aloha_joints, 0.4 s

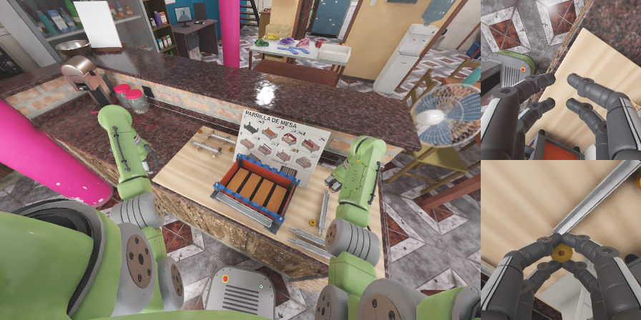R joints 17 1 66 42 127 139 -12, 537 -339 1029, 1 0 -100, -52 86 -1, 0, tips 19 -5 147, 18 8 147, -18 7 147, -18 -5 147. L joints 36 -5 89 32 66 -155 -136, 443 463 1112, 0 0 -100, 97 24 0, 13, tips 19 15 146, 18 -15 146, -18 -15 147, -18 15 146. Torso joints 829. Base. Camera 109 14 1670, 62 11 -78, 17 -99 0
[0.633, -0.089, 1.552, 0.557, 1.156, -2.710, -2.374, 0.11, 0.019, 0.015, 0.146, 0.018, -0.015, 0.146, -0.018, -0.015, 0.147, -0.018, 0.015, 0.146, 0.302, 0.025, 1.153, 0.726, 2.211, 2.427, -0.204, 0.00, 0.019, -0.005, 0.147, 0.018, 0.008, 0.147, -0.018, 0.007, 0.147, -0.018, -0.005, 0.147, 0.829, 0.000, 0.000, 0.000]

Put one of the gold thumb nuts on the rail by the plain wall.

[0.633, -0.093, 1.506, 0.607, 1.160, -2.713, -2.372, 0.10, 0.019, 0.015, 0.146, 0.018, -0.014, 0.147, -0.018, -0.014, 0.147, -0.018, 0.015, 0.146, 0.123, -0.089, 1.347, 0.737, 2.046, 2.642, 0.071, 0.00, 0.018, 0.003, 0.143, 0.018, -0.006, 0.142, -0.018, -0.003, 0.142, -0.018, 0.006, 0.142, 0.837, 0.000, 0.000, 0.000]
